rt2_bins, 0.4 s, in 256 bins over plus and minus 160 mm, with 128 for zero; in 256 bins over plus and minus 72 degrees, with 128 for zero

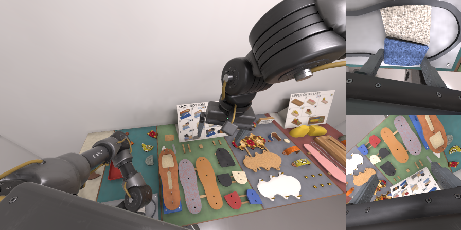R 378 -81 1286, 0 0 -100, 0 100 0, 110. L 120 208 832, -6 5 -100, 14 -99 -6, 77. Base. Camera 130 18 1603, 69 15 -71, 22 -98 0

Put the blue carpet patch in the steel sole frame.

0 128 128 128 128 128 128 0 129 128 123 124 124 127 100 128 128 128
